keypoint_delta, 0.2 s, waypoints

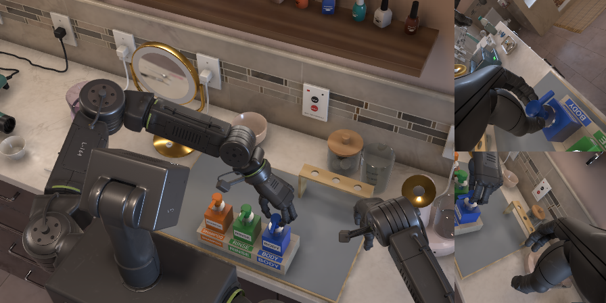R 203 1057 709, 0 100 1, -5 -1 100, 46, tips 12 10 104, 20 68 105, 5 69 106, -8 34 55, -18 33 50. L 36 1166 829, 0 100 0, -85 0 53, 23, tips 12 -20 105, 19 -55 105, 5 -56 104, -8 -36 47, -19 -36 43. Base. Camera 2192, -5 75 66, 100 6 0

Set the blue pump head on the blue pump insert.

R500500500500500504500500495t500500500i501500500m500500500r500500500l500500500 L500490500489499507512499493t501505500i501493500m500492501r500502505l501502504 B500500500
